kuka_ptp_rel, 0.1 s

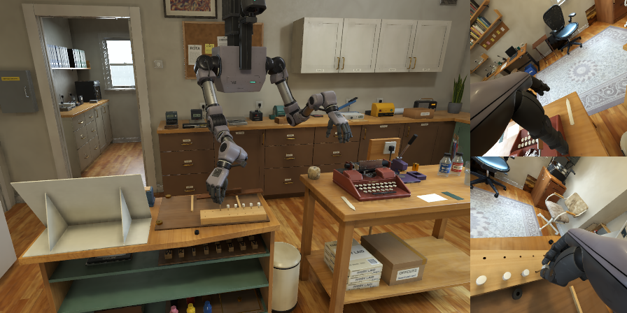R joints 26 -3 52 -37 -58 65, 599 -316 935, 0 0 -100, 64 -77 0, 4, tips 15 36 124, 21 57 125, 5 53 125, -11 40 62, -27 38 56. L joints 6 21 119 18 -86 10, 488 350 1125, 0 0 -100, -100 0 0, 96, tips 15 12 123, 26 -105 124, 5 -106 125, -16 -106 122, -40 -102 103. Torso joints 666. Base. Camera 1654 -631 1478, -90 33 -30, 35 94 -1

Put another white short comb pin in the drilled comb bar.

R: PTP_REL {A1 -1.29, A2 0.65, A3 4.63, A4 1.14, A5 -3.21, A6 -1.07}
R: GRIP(0.0)
R: SET_ring({ring_x 0.0, ring_y 0.0, ring_z -1.8})
